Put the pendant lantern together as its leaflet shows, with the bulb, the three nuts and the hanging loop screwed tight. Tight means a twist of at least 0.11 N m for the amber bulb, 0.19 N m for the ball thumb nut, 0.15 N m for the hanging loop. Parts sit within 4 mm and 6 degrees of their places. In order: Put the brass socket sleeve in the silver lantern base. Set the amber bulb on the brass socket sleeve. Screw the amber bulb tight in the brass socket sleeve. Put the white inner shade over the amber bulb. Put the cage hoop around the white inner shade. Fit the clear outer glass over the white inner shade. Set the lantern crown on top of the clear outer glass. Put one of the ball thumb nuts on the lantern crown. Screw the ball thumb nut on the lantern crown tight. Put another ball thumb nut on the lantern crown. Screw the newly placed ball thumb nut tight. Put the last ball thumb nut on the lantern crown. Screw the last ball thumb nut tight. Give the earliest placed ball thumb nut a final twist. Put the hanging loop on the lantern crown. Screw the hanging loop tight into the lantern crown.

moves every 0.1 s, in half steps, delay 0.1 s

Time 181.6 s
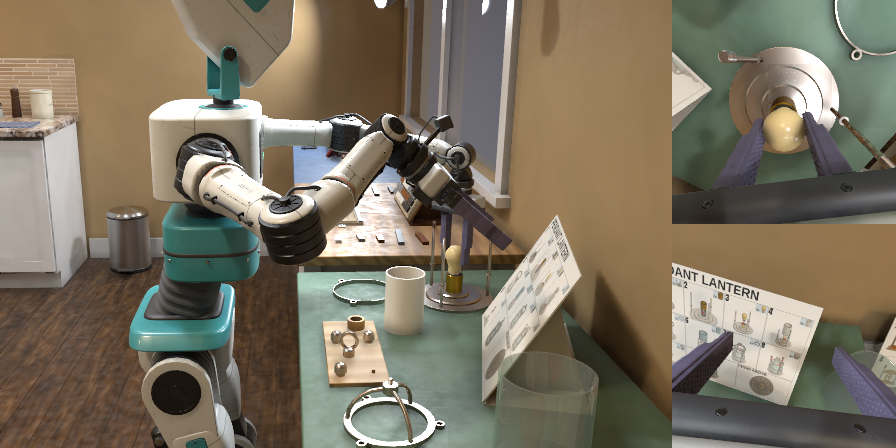C516 R571593561577564502503500400128e484574498 L573648684500600500436500577048e502572708

L500500500500600500511
L500500500500582500500
L500500500500558500500
L500498500500530500500
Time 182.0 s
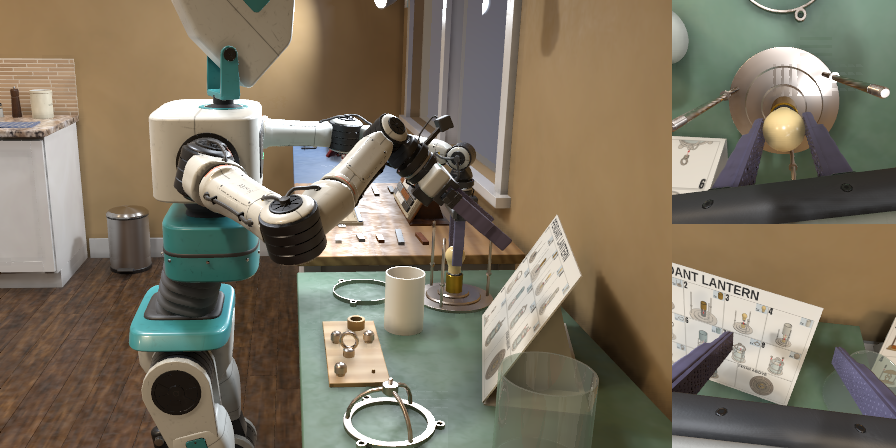C516 R571593561577564502503500400128e484574498 L573648684500600500504500600048e502572708

L500500500500510500500
hold
hold
hold
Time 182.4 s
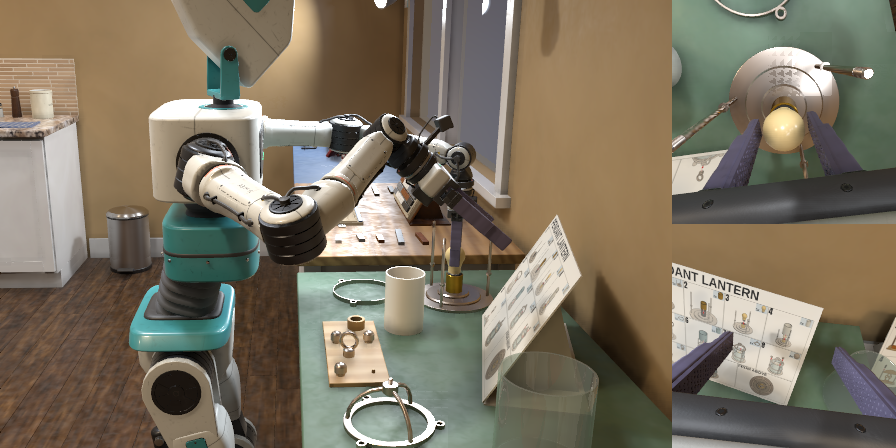C516 R571593561577564502503500400128e484574498 L573648684500600500518500598059e502572708

hold
L500500500500478500500
L500500500500452500500
L500500500500426500500e499494502
L500500500500406500500
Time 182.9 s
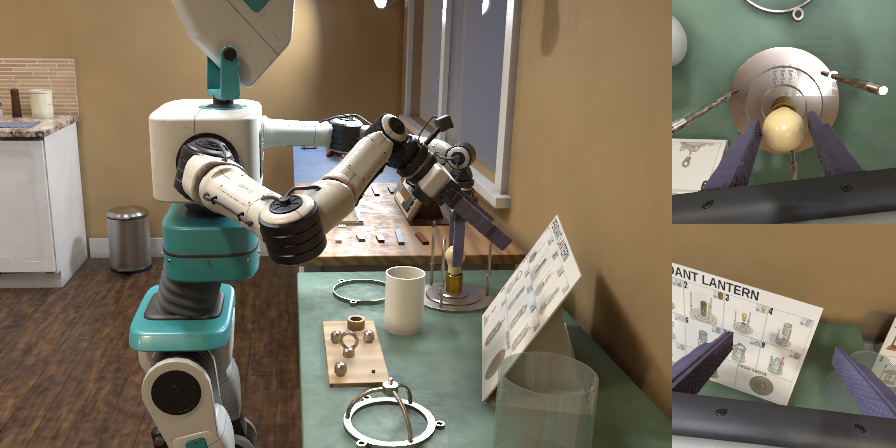C516 R571593561577564502503500400128e484574498 L573648684500600500492500600059e502572708

L500498500500398500500
L500498500500396500500
L500500500500396500500
L500500500500396500500
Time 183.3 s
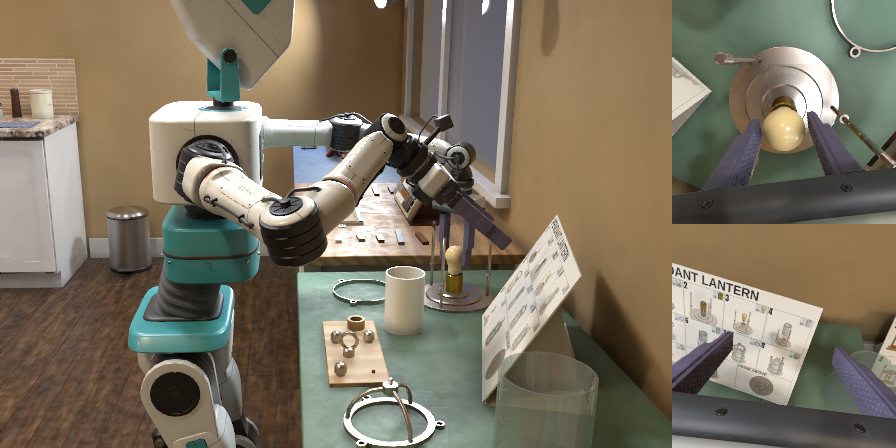C516 R571593561577564502503500400128e485575498 L573648684500600500424500565059e502571708

L500500500500396500500
L500500500500396500500
L500500500500396500500
L500500500500396500500
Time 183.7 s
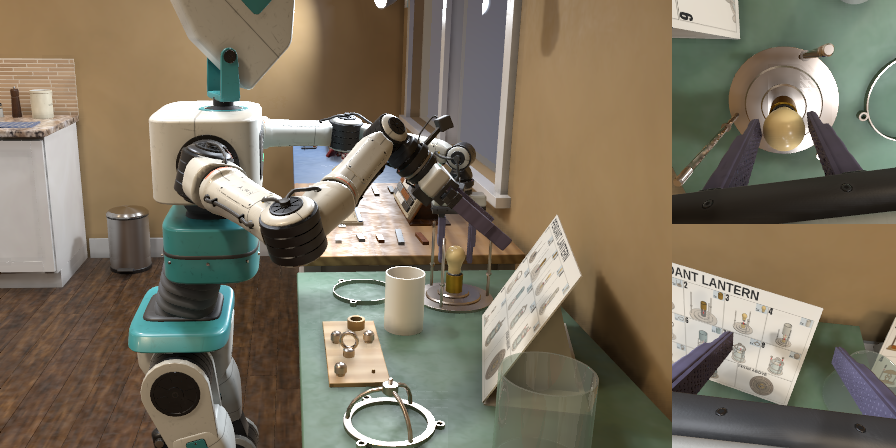C516 R571593561577564502503500400128e485575498 L573648683500600500400500491059e502571708

L500500500500396500500
L500500500500396500500
L500500500501396498500e502490501
L500500500501396498500
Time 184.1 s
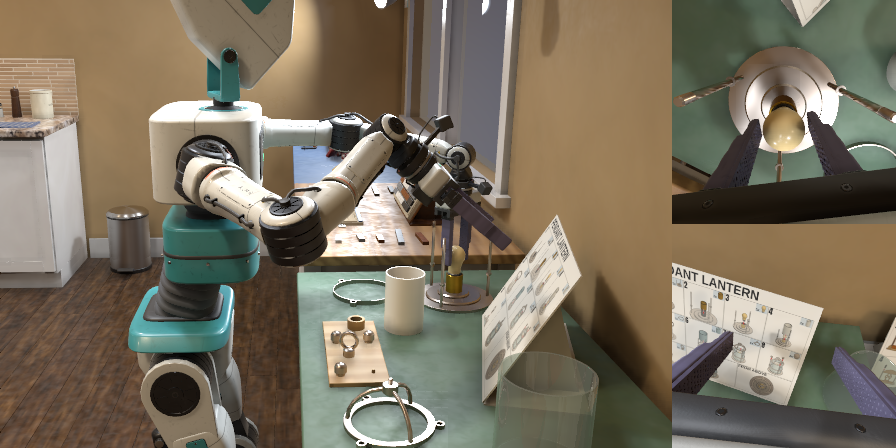C516 R571593561577564502503500400128e485575498 L573648684500600500438500422059e502571708

L500500500498396499500
L500502500500396500500
L500500500500396500500
L500500500500396500500
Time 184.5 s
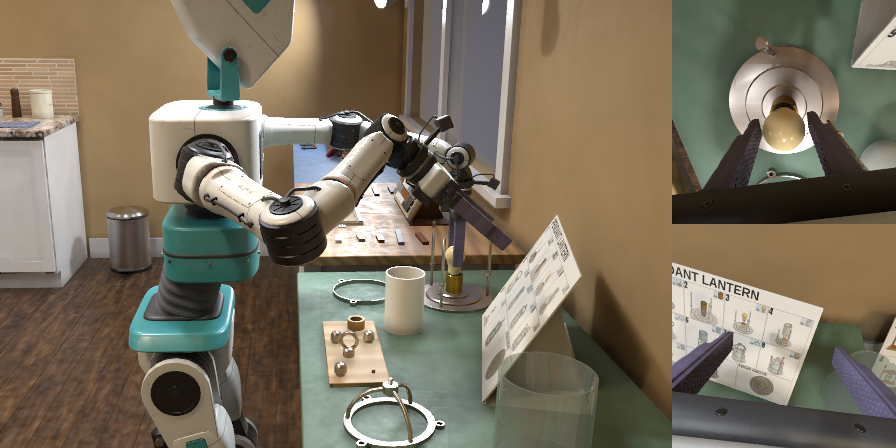C516 R571593561577564502503500400128e484574498 L573648683500600500513500401059e502569708

L500500500500396500500
L500500500500396500500
L500500500500396500500
L500500500500396500500
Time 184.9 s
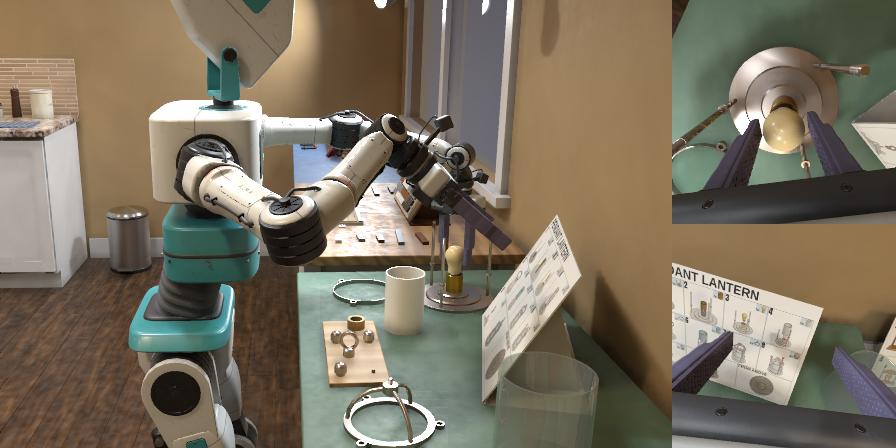C516 R571593561577564502503500400128e484574498 L573648684500600500580500440059e503569708

L500500500500396500500
L498498499500396500500
L498498499500396500500
L500500500500400500486
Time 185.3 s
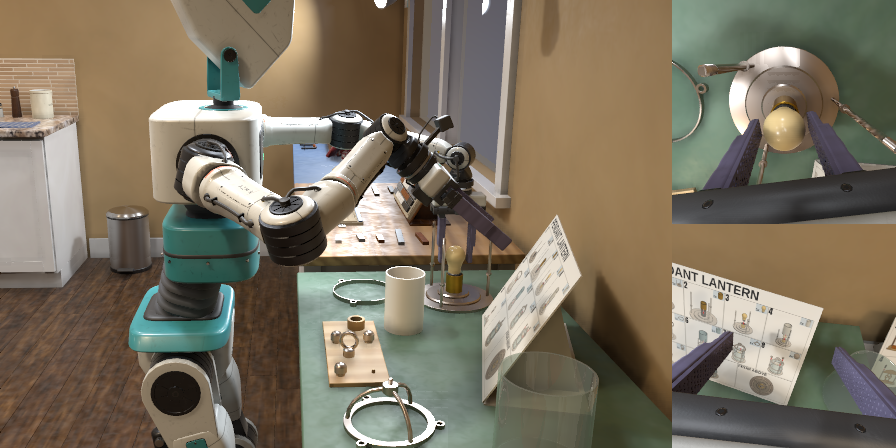C516 R572593561577564502503500400128e484574498 L573648683500600500599500516059e503569708

L500500500500420500500
L500500500500446500500
L500500500500492500500
L500500500499538502500
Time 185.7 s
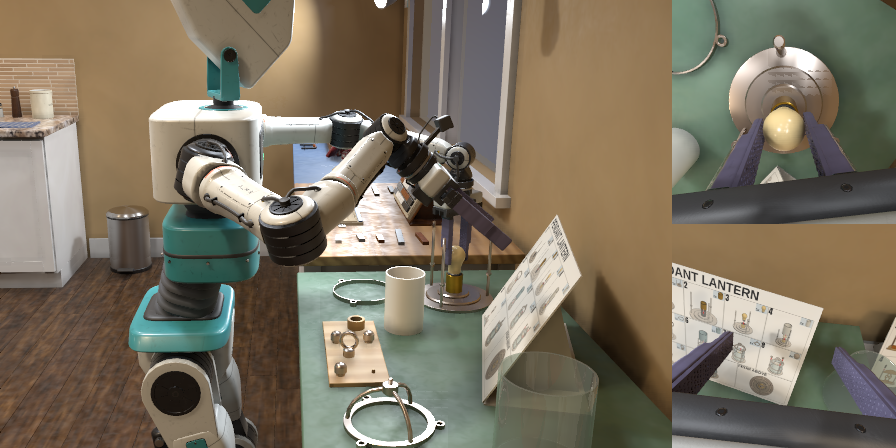C516 R572593561577564502503500400128e484574498 L573648684500600500578500563049e503569708

L500500500499574502500
L500500500500596500500
L500500500500604500500
L500500500500604500500
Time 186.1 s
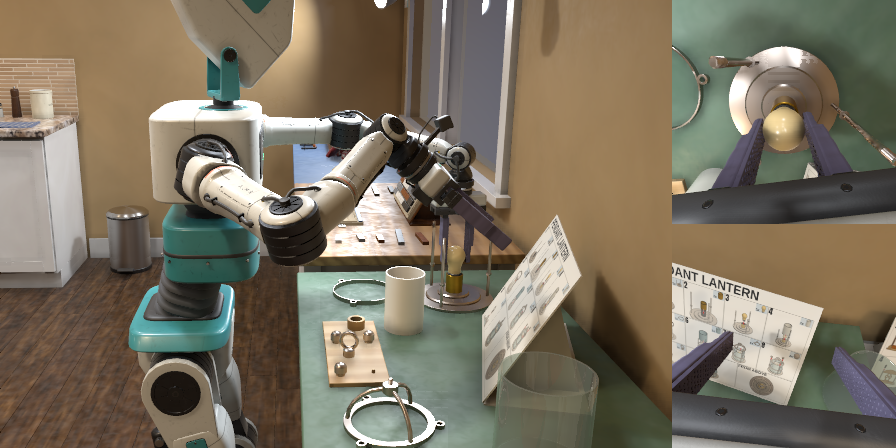C516 R572593561577564502503500400128e484574498 L573648684500600500600500508048e503569708

L500500500500604500500
L500500500500606500500
L500500500500606500500
L500500500500606500500
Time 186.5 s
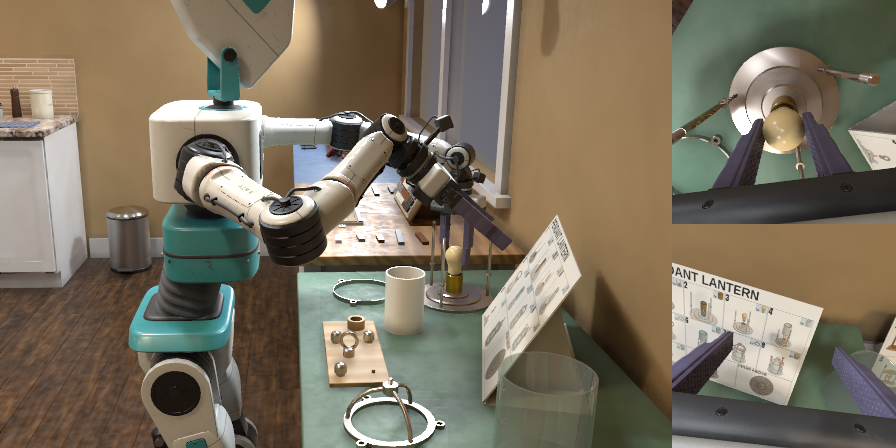C516 R571593561577564502503500400128e484574498 L573648684500600500574500433048e502570708

L500500500500604500500
L500500500500604500500
L500500500500606500500
L500500500500606500500
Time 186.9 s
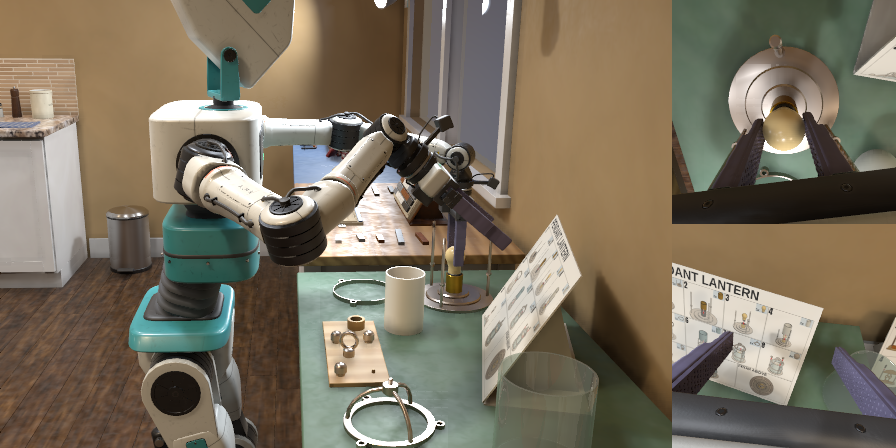C516 R572593561577564502503500400128e484574498 L573648684500600500503500400048e502570708

L500500500500604500500
L500500500500604500500
L500500500500606500500e501496498
L500500500500606500500
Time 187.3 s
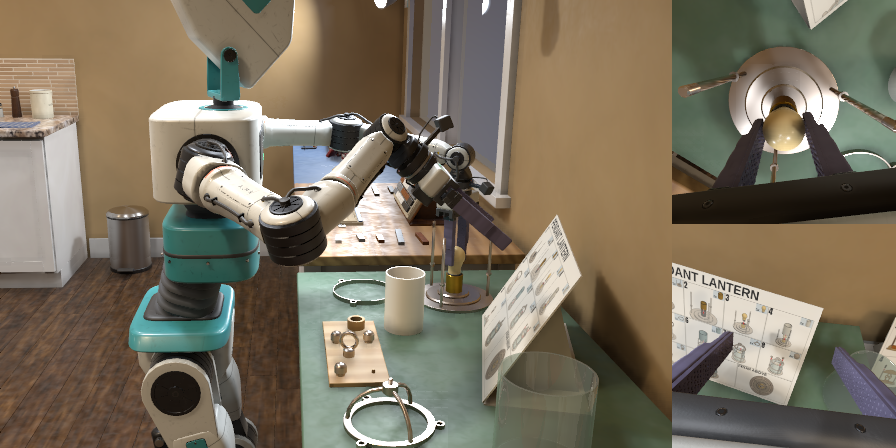C516 R572593561577564502503500400128e484574498 L573648684500600500430500429048e502571708

L500500500500606500500
L500500500500606500500
L500500500500604500500
L500500500500604500500
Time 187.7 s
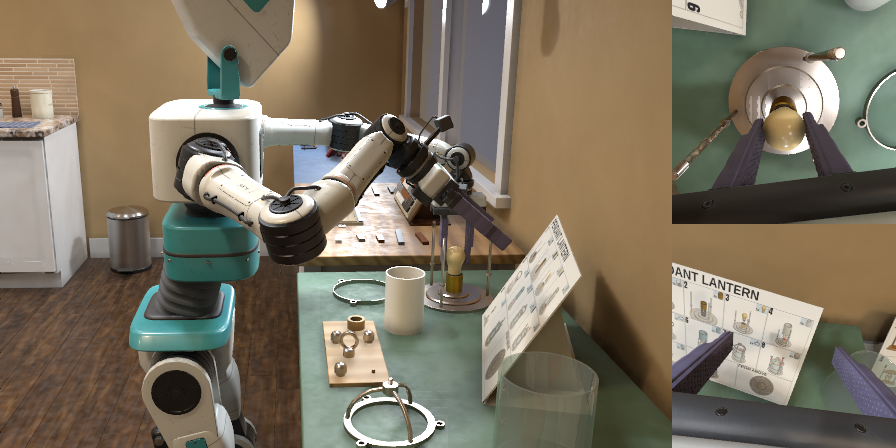C516 R572593561577564502503500400128e484574498 L573648684500600499400500503048e502571708

L500500500500606500500
L500500500500606500500
L498500499500606500500
L498502499500606500500
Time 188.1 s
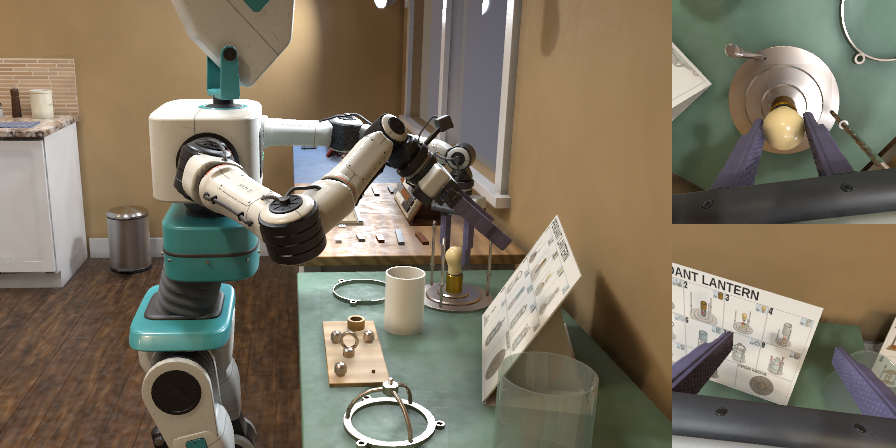C516 R571593561577564502503500400128e484574498 L573648684500600500431500573049e502571708

L498502499500596500500
L498502499502580501506
L498502499500562500500
L500500500500546500500
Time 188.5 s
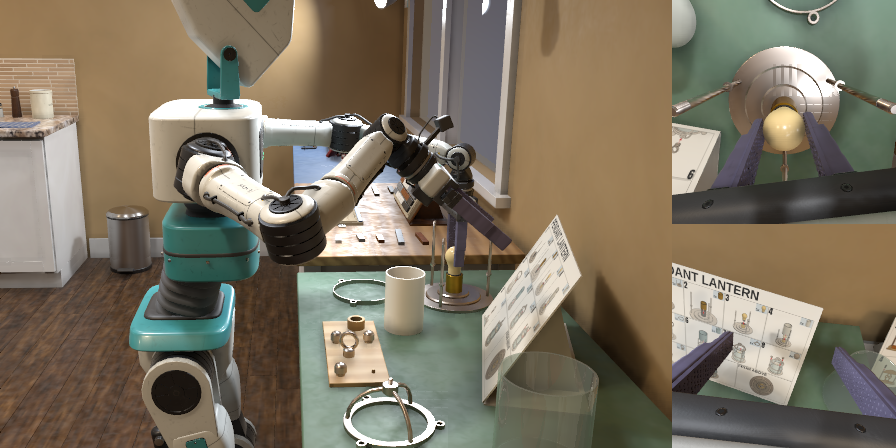C516 R571593561577564502503500400128e484574498 L573648684500600500489500599049e502571708

L500500500500532500500
L500500500500522500500
L500500500500516500500
L500500500500512500500
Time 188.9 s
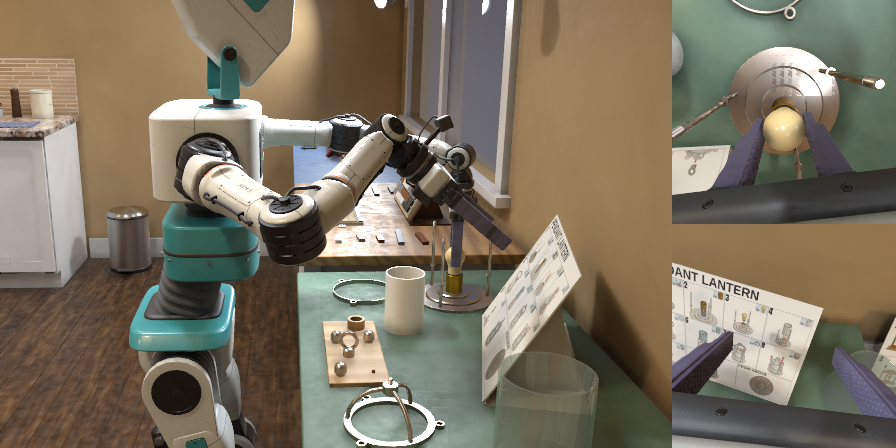C516 R571593561577564502503500400128e484574498 L573648684500600500510500600049e502572708

L500500500500512500500
L500500500500510500500
L500500500500508500500
hold
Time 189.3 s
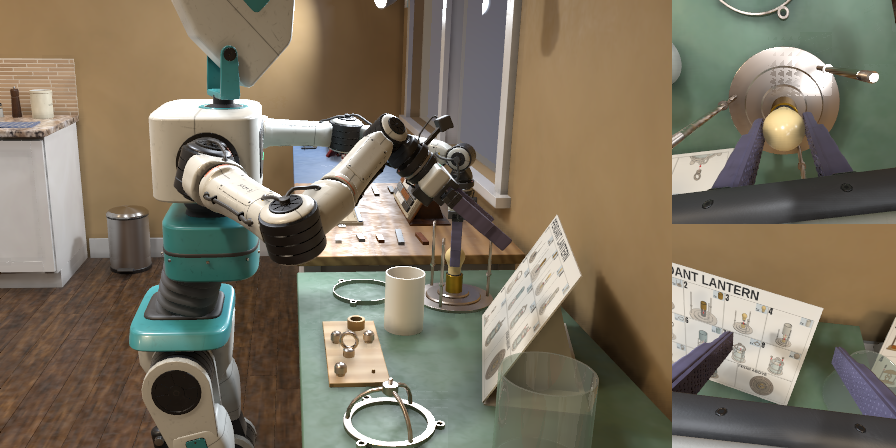C516 R571593561577564502503500400128e484574498 L573648684500600500516500599049e502572708

hold
L500500500500502500510
hold
hold
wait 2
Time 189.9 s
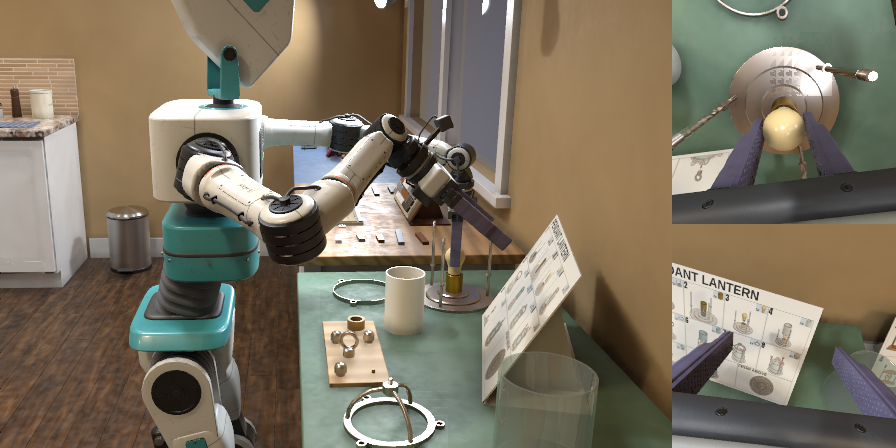C516 R571593561577564502503500400128e484574498 L573648684500600500517500599059e502572708

hold
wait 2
R494508517500494500488 L500482500
R486518537500488500500 L500460500
R476528562500480500500 L499436502501494498500
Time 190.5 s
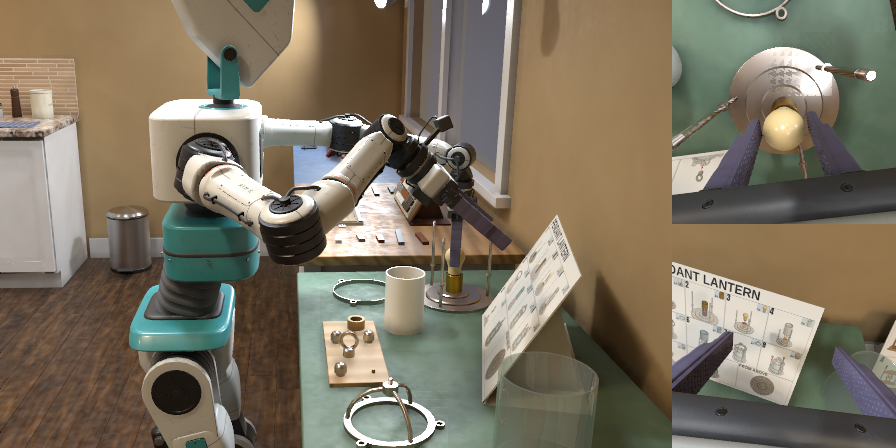C516 R571594562577564503504500400128e484574498 L573647683500600500518500598059e502571708

R470538581500472500500 L497418505500482496500
R465542592500468500500 L495416511498458490500
R462544597500468500500 L490426515499434484500
R461546599500466500500 L489442517497424480500e468462555
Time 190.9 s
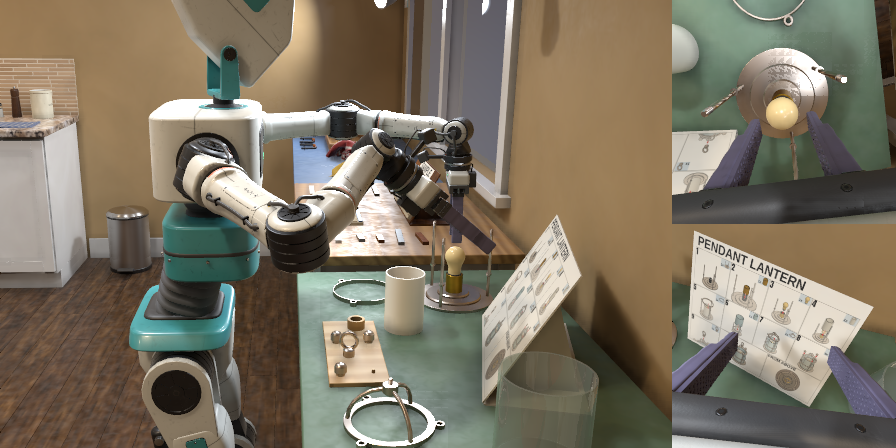C516 R565601579575564518523500403116e487578500 L572630685504600500501500600059e500563714

R462544597502466501500e520522522 L489456517492422480500
R460546596502468501500 L488464519489422481500
R460544596500466500500 L488468519488422480500
R458546596500466500500 L489474517484422478500
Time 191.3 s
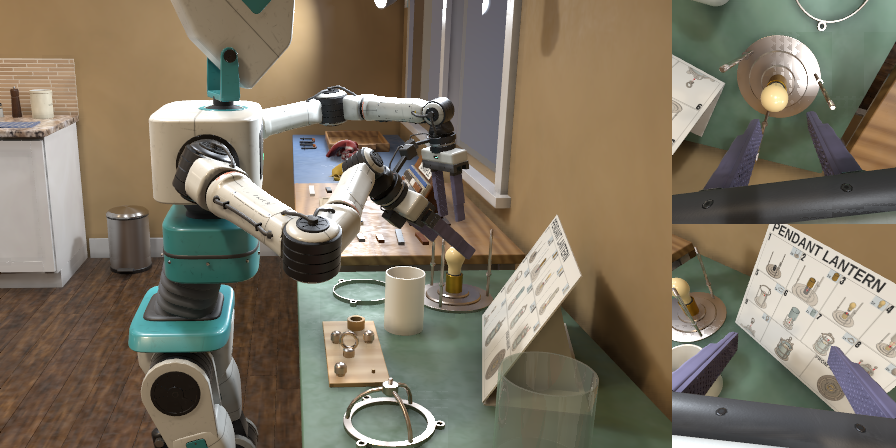C516 R556612601568564536547500412116e492584506 L570619689519598503445508583059e493556726

R459544594500468500500 L489476517482422478500
R458544596500466500500 L488476519478424478500
R458544596502466501500e523526543 L490476520476426477500
R461544590502470501500e522522540 L491476518471428477500
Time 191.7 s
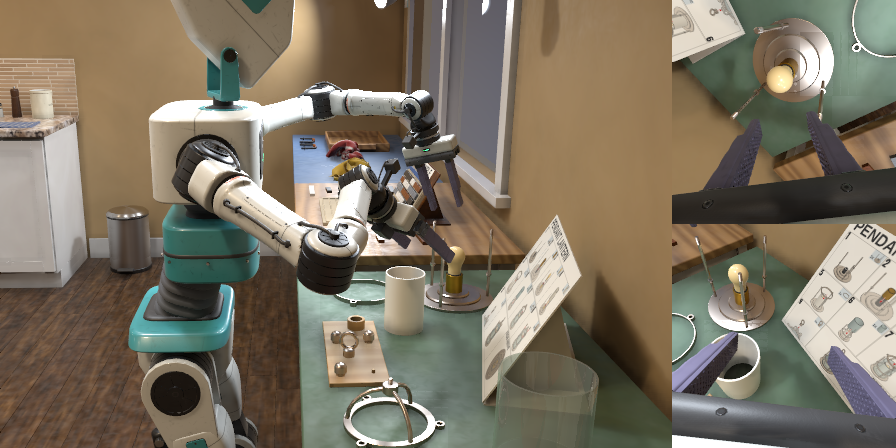C516 R547622622556564552568499427116e497592514 L567614693534594505412530536059e485555735

R466542577500474500500 L489476517470428476500
R478538547500482500500 L488476519467428477500
R491532518 L488474519465430476500
R496520503 L487474516463432475500
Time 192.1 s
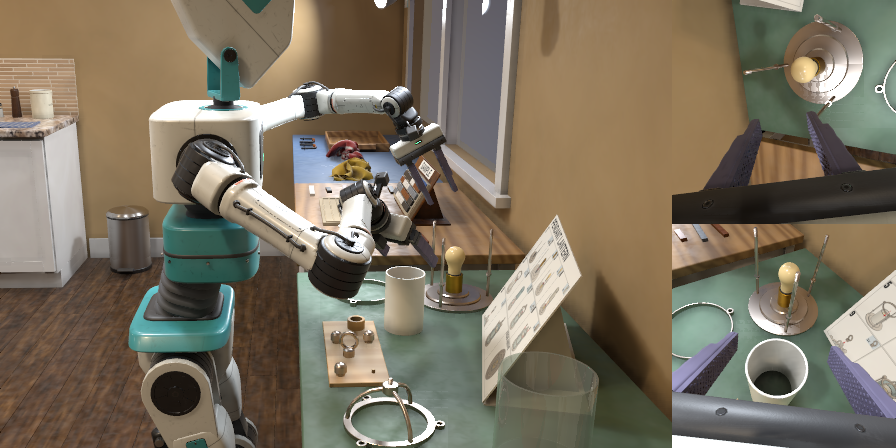C516 R540631639545564562581500441116e501597523 L565608697548588507415548477059e477555742

L487476516459434475500e466502523
L488476519457436474500e463504524
L488474519455438473500
R502500501500498500500 L488474519453440474500
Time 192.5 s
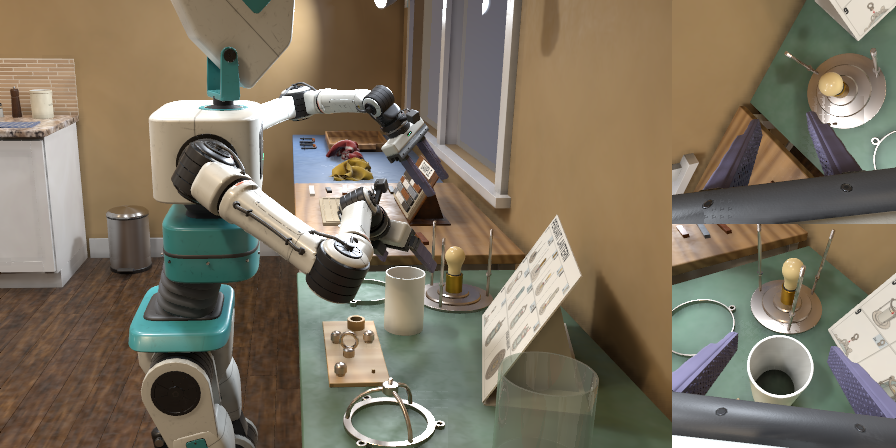C516 R539634639545564562581500442116e500598523 L562602701561579509450547427059e469557748

L488474519451442473500
R500500500 L489476517453446474500
L488478514456454476500
L493484510464466482500
